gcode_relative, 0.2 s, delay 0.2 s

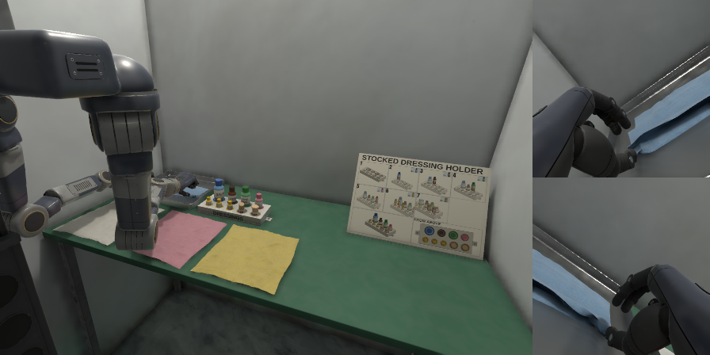R 618 36 49, 62 -1 -78, 78 0 62, 26, tips 15 26 124, 24 67 125, 6 67 125, -10 40 66, -21 39 59. L 612 250 46, 62 -1 -78, -78 0 -62, 26, tips 15 -26 124, 24 -67 125, 6 -67 125, -10 -40 66, -22 -39 59. Base. Camera -319 -621 541, 89 29 -36, 32 -95 3

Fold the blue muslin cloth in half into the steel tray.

T1 G91 G1 X-2.1 Y0.2 Z2.0 A0.0 B0.0 C0.0 S26.7
T2 G91 G1 X-2.2 Y-0.7 Z2.8 A0.0 B0.0 C0.0 S25.8
